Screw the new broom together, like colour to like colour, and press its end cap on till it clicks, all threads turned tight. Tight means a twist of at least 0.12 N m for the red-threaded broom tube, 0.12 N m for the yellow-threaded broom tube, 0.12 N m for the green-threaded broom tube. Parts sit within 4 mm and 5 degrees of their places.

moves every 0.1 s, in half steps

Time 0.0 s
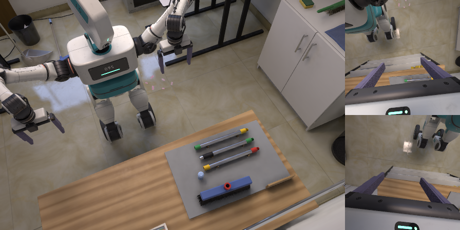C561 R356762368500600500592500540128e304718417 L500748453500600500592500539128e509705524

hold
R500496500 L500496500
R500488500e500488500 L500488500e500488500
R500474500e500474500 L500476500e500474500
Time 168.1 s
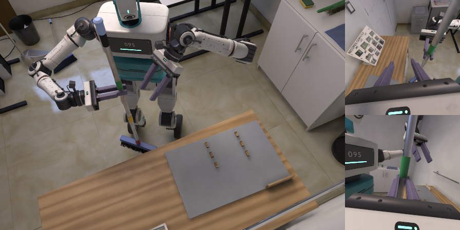C561 R447727410597502524524501403020e333747449 L471715391444571456438500579060e572705436

R500370500e500442473
R500370500e507444471
R500368500e508438473
R501370498
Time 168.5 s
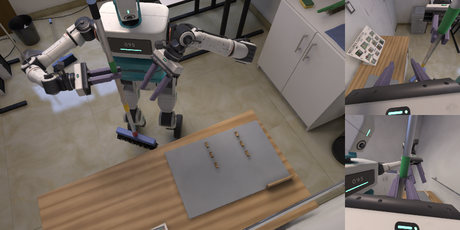C561 R447698410597502524524501403020e334733442 L471715391444571456438500579060e572705436

R500370497
R500370500
R500368500
R500368500
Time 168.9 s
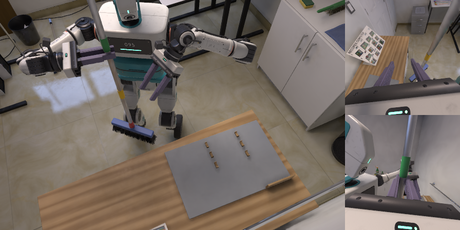C561 R447674410597502525525501403020e339717436 L471715391444571456438500579060e572705436

R500376500497502497500e532422485
R500390500e527432494
R500412500e527446494
R500438500e521462497
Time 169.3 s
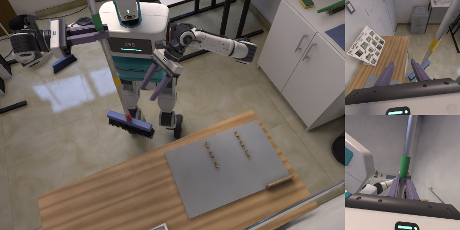C561 R447650410597503524524500403020e346701434 L471714391444571456438500579060e572705436

R500466500
R501486498
R500496500 L500498500
hold
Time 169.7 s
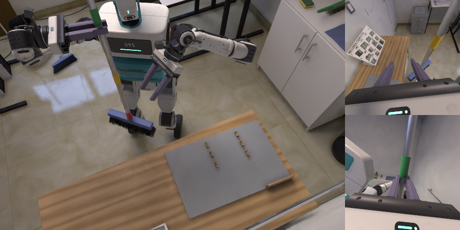C561 R447645410597501524524499403020e348699434 L472715391444571456438500579060e572705436

hold
B500500502
B500500511
B500500524
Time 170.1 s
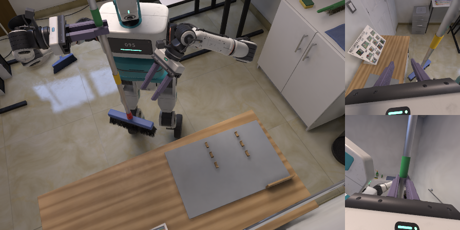C561 R448645410597502526526499403020e348699432 L474714392445571455436500577060e573705438

R503498500 B500500537
L504500501 B500500549
R504498501501498498500 B500500558
B500500565
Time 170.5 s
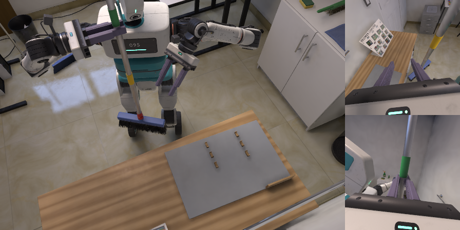C561 R461645410592501539539500408020e359699418 L488714396452571448427500568060e581705456

B500500570
B500500573
B500500574
B500500571
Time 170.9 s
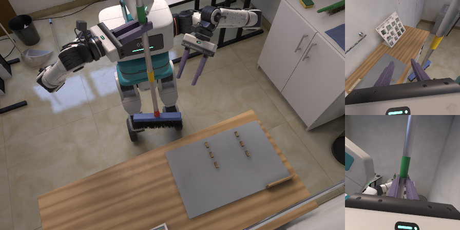C561 R483645416579501561561500421020e380699399 L513715408466571438412500548060e587705486

B500500566
B500500559
B500500550
B500500539
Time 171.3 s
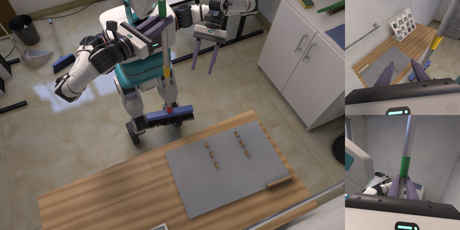C561 R496645421569501573573500431020e400699388 L527714419476570433406500533060e587705511

R498498499500502500500 B500500526
R497498497 L498500499 B500500513
L497500497
hold
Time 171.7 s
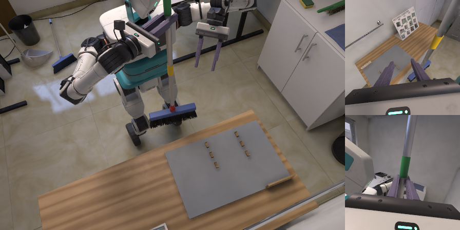C561 R499645424565501576576500435020e405699385 L530715423480571432404500528060e587705517

hold
hold
R500498500
R502498491500506500500
R507500480500512500500
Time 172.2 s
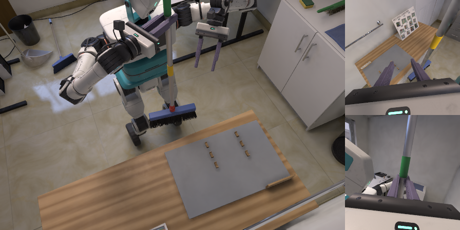C561 R499645423566501575575500434020e404699385 L530715422480571432404500529060e587705517

R515500465500520500500
R521500449500530500500
R525498434498538499500
R528498426500544500500
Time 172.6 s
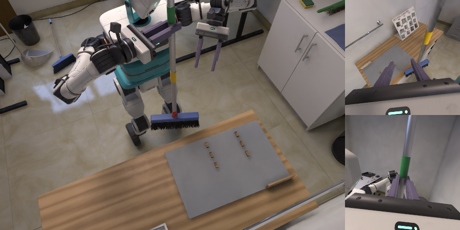C561 R504645412581501558558500419020e398698386 L530715422480571432404500529060e587705517

R529500421500546500500
R527500420500546500500
R526498419500546500500
R524498420500546500500
